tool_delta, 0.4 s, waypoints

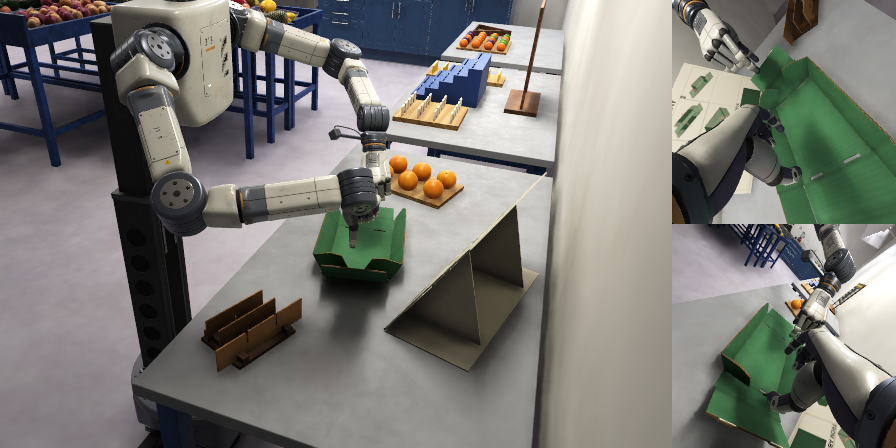R 65 632 1069, 6 98 19, 10 -19 98, 45, tips 14 6 122, 15 89 122, 6 44 74, -10 40 66, -22 39 60. L 119 671 1267, 17 98 1, 13 -3 99, 42, tips 16 -7 124, 15 -84 123, 6 -44 74, -10 -40 66, -22 -39 60. Base. Camera 1624, 2 50 87, 100 -4 0

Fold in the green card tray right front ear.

R488575569522481502501t499499500m500500500r500500499l501500499 L437587514486514490504t498502498i500496500m500500500r500499500l501500500 B500500500
